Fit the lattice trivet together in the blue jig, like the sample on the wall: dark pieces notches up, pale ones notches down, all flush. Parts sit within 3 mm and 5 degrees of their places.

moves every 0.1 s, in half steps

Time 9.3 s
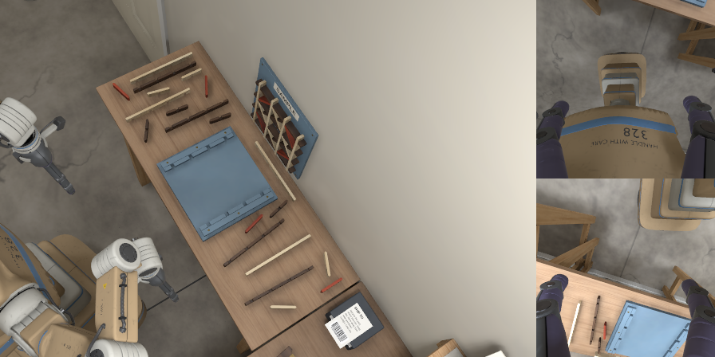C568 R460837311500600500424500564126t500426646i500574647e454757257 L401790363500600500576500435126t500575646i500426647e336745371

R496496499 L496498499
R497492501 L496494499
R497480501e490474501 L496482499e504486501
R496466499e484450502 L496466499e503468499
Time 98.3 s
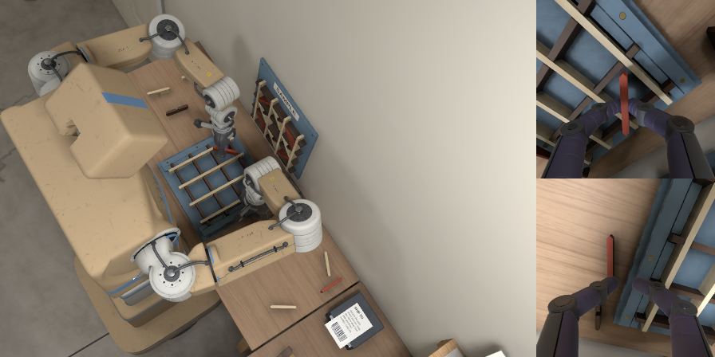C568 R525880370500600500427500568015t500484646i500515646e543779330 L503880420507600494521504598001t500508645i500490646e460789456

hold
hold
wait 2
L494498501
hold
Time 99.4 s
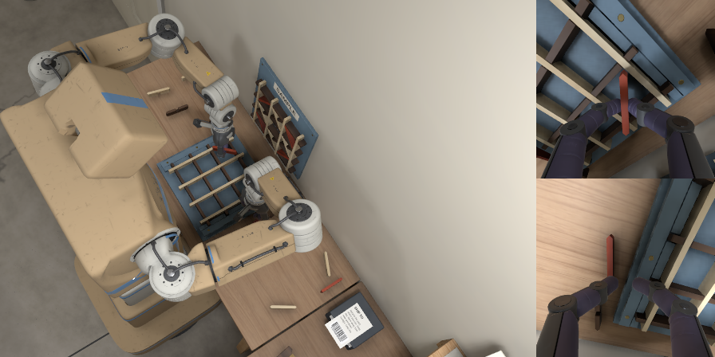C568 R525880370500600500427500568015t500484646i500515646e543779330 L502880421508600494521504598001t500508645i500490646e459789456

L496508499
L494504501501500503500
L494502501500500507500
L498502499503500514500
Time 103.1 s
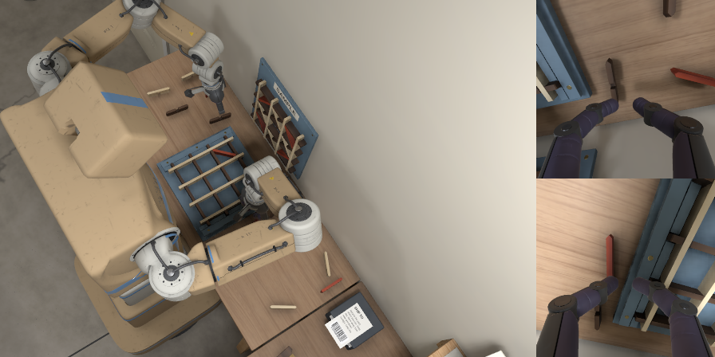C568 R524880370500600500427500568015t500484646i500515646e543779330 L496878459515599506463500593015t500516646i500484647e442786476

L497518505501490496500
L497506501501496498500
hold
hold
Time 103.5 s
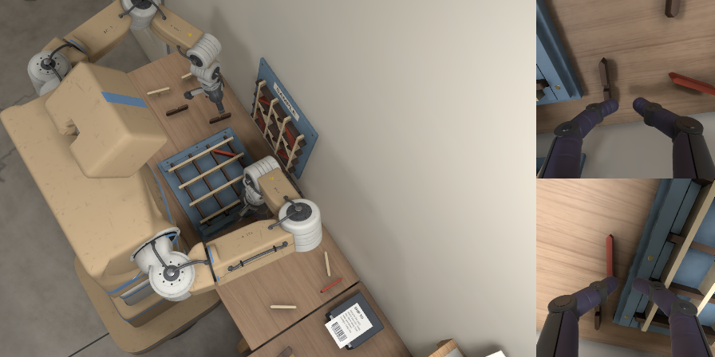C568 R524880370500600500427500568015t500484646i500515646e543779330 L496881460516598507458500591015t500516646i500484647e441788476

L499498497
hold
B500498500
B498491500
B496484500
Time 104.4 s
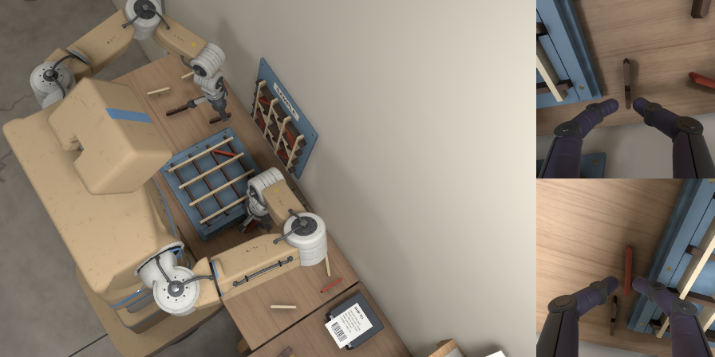C568 R527880363500600501427500568015t500484646i500515646e545779324 L499880453516598507459500591015t500516646i500484647e444788470

hold
hold
hold
hold
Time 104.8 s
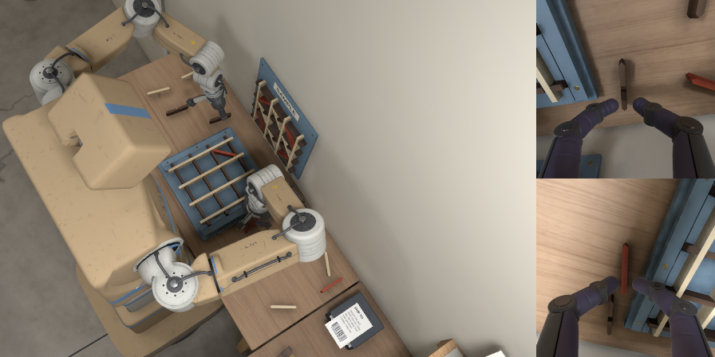C568 R526880364500600500427500568015t500484646i500515646e545779325 L498881454516598507459500591015t500516646i500484647e444788470

L498496499
hold
hold
hold
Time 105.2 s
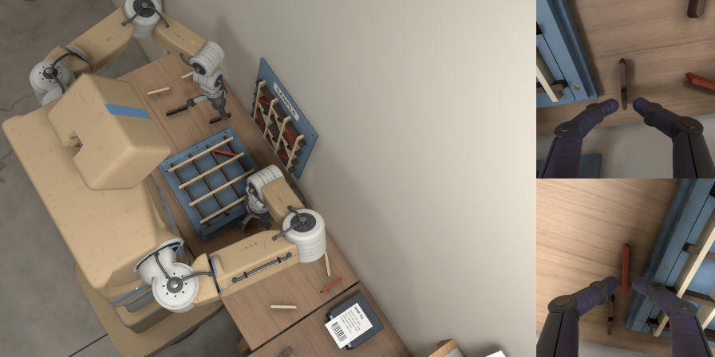C568 R527880364500600500427500568015t500484646i500515646e545779324 L498881454516598507459500591015t500516646i500484647e444788470

L499508497
L502520497
L504524498
L503520499
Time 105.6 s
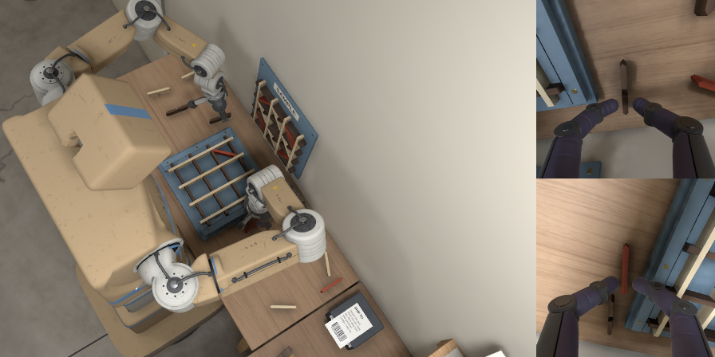C568 R527880364500600500427500568015t500484646i500515646e545779325 L499884454516599507458500591015t500516646i500484647e444790469

L501520498
L501520498
L500516500
L500510500
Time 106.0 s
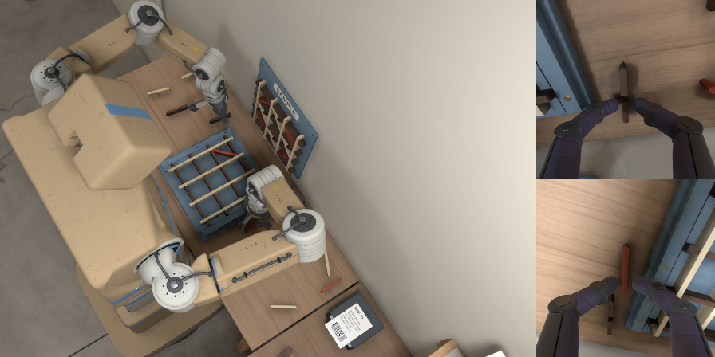C568 R527880364500600500427500568015t500484646i500515646e545779325 L499889454516599507458500591015t500516646i500484647e445793468

hold
hold
hold
L498498499
Lt500496500i500505500
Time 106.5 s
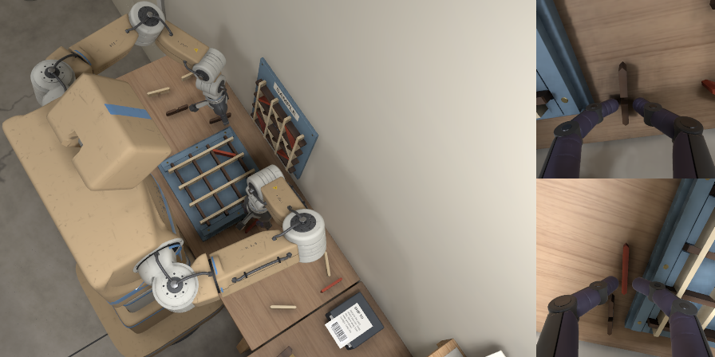C568 R527880364500600500427500568015t500484646i500515646e545779325 L500890455516598507458500591015t500516646i500484647e445793468

hold
Lt500496500i500505500
Lt500496500i500505500
L499494497t500496500i500505500
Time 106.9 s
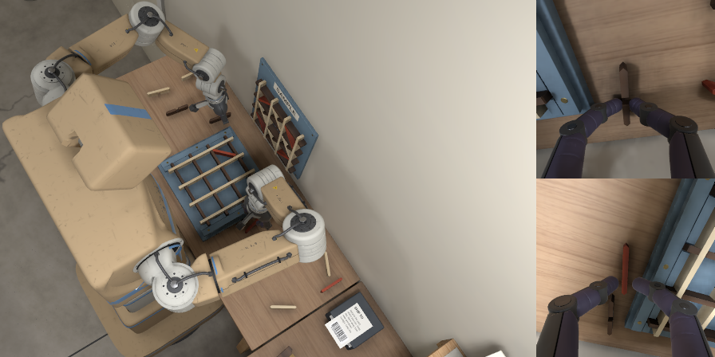C568 R527880364500600500427500568015t500484646i500515646e545779325 L500890455516598507458500591006t500511646i500489647e445794468

L498480496t500497499i500506498
L500462493t500490495i500517491
L504452476498508499500t500483490i500528483
L508452455498518499500t500480489i500530481
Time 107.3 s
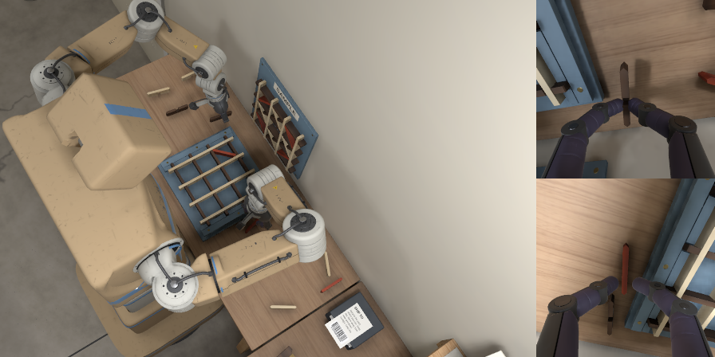C568 R527880364500600500427500568015t500484646i500515646e545779325 L500882451517598506462501592002t500510645i500492646e445790469

L517458427498528499500
L522470409499534497500i500529482
L524480398498540496500e543490461
L524488398498540496500e543492457
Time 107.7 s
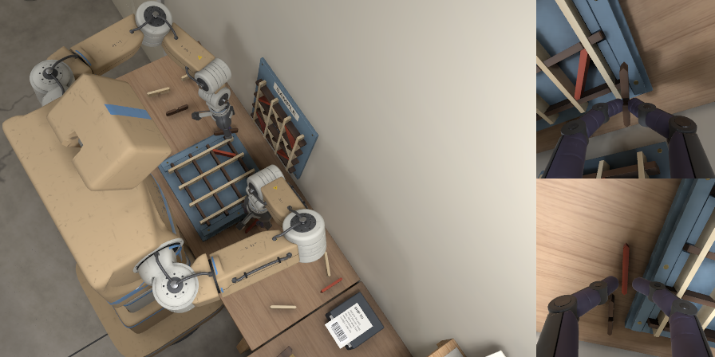C568 R527880364500600500427500568015t500484646i500515646e545779325 L505877433520598500486503599002t500510645i500492646e451787463

L525492397498540496500
L525496397497540493500
L522498406497536493500
L518502418499532494500
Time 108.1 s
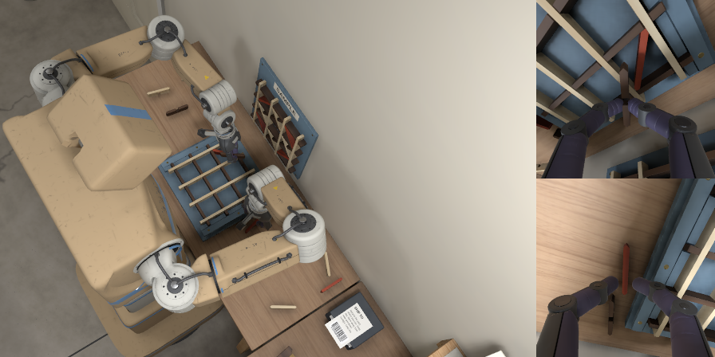C568 R527880364500600500427500568015t500484646i500515646e545779325 L511877413522597493513504599002t500510645i500492646e460787454

L513508441499524494500
L507512464499516497500
L501506484499508497500
hold
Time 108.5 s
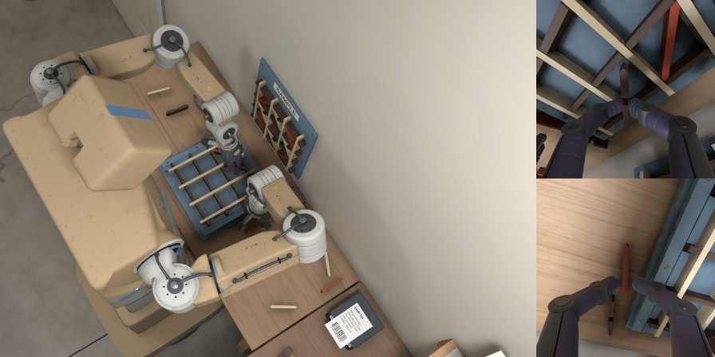C568 R527880364500600500427500568015t500484646i500515646e545779325 L513879406523597491523503597002t500510645i500492646e463789448

L497498501
hold
hold
R498502499 L497498501
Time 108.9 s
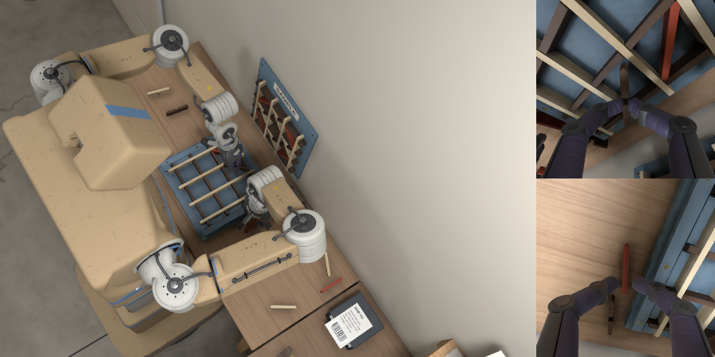C568 R527880364500600500427500568015t500484646i500515646e545779324 L513879406524597491523504597002t500510645i500492646e463789449

R498506499 L496502499
R497510501 L494504501
R497510501 L496504499
R498510499 L496502499
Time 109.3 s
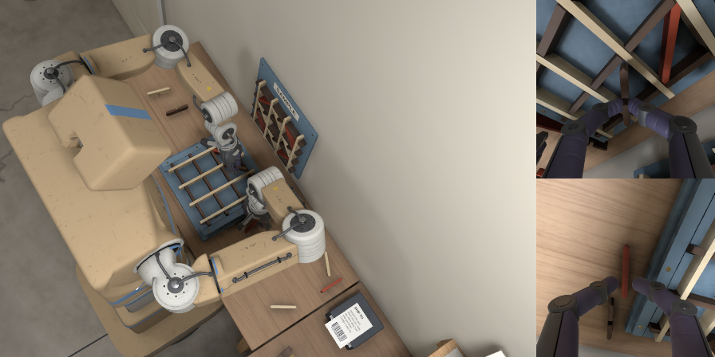C568 R527883364500600500427500568015t500484646i500515646e545780325 L512880406524597491523503597002t500510645i500492646e462790449

R498510499 L496502499
R498510499 L496502499502500501500
R497508501
R497508501 L497498501501500503500
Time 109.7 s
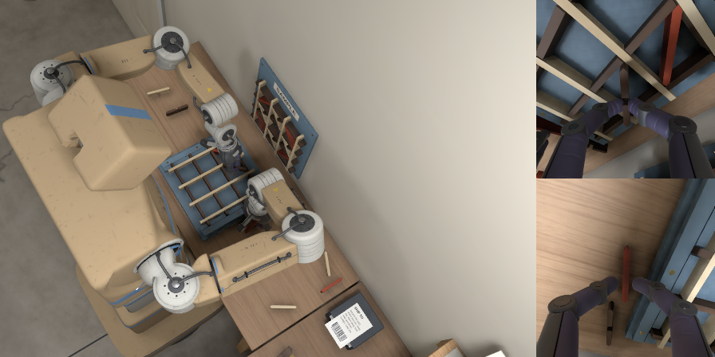C568 R527885364500600500427500568015t500484646i500515646e545782325 L512881406523597492523503597002t500510645i500492646e463791448

R497508501 L497498501499500504500
R497508498 L500502500503500509500
R497508498 L501504498504500512500
R498508499 L501504498502500511500
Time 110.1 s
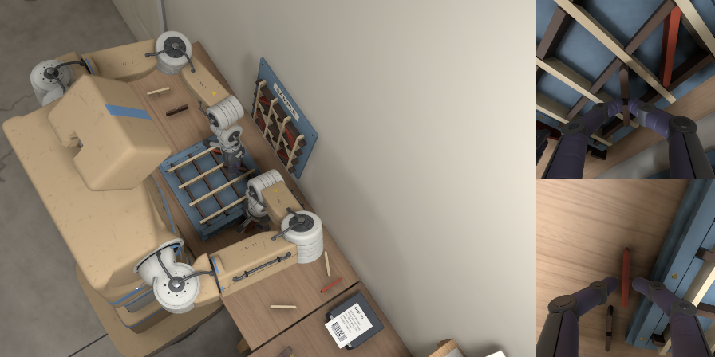C568 R527888364500600500427500568015t500484646i500515646e544784325 L512882406516598493523503597002t500510645i500492646e465790445

R497506501 L500506500
R497504501 L497508501
R497502501 L497508501
R498502499 L497508501501500498500
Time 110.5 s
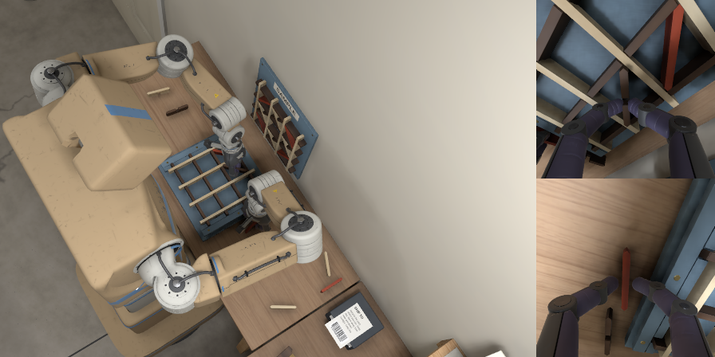C568 R527889364500600500427500568015t500484646i500515646e544785326 L513884406515599493523504597002t500510645i500492646e465791443

L498508499
R498500499 L497508498
hold
hold
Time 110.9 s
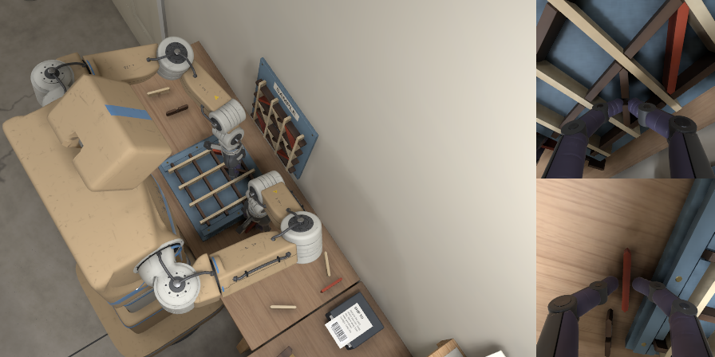C568 R527890364500600500427500568015t500484646i500515646e544786326 L512886406515599493523503597002t500510645i500492646e465793443

R496498499
hold
Rt500504500i500495500 Lt500488495i500519491
R498498499 Lt500498499i500503499
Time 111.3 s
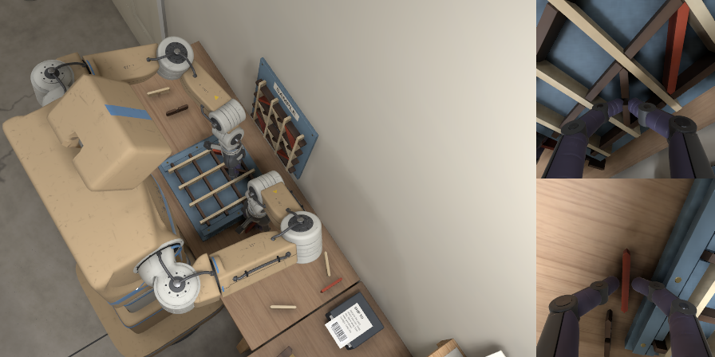C568 R527890364500600500427500568011t500486646i500514647e544786326 L512886406515599493523503597002t500510645i500491646e465793443

Rt500504500i500495500 Lt500502500i500498500
Rt500504500i500495500 Lt500504500i500497500
R497492501t500504500i500495500 Li500497500
R497484501t500502499i500496498 Li500498500
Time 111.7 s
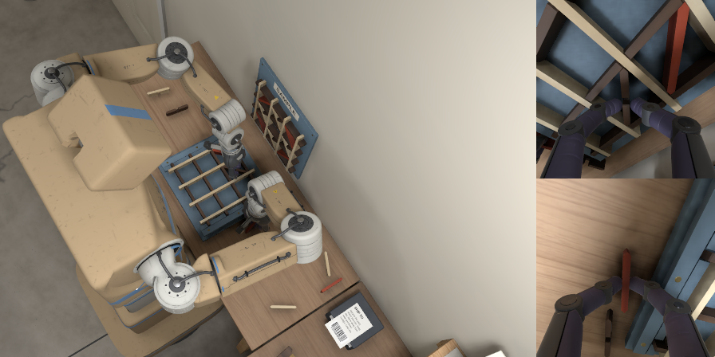C568 R527889364500600500427500568005t500489646i500510648e544786326 L512886406515599493523503597010t500514645i500488647e465793443

R497476501t500509495i500484492 L497492501i500497500
R498466503t500517491i500474485 L494478501t500501500i500497500
R496460509500496500500t500520489i500471482 L484466506500504500500
R492462516502490501500 L468464515502516501500t500501501
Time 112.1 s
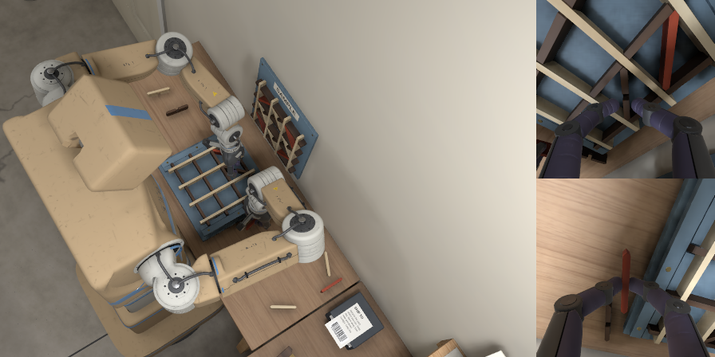C568 R526883366500600501425499566002t500490645i500509646e544782325 L511881407515599493525503597013t500515645i500485647e465791444

R489466527503482499500t500519490 L450470524506526502500t500501501e483468537
R487474537503478499500 L437478530506532502500e481470540
R486478546504476501500 L427486533506534502500
R484484549504474501500e482486534 L425490534507536504500
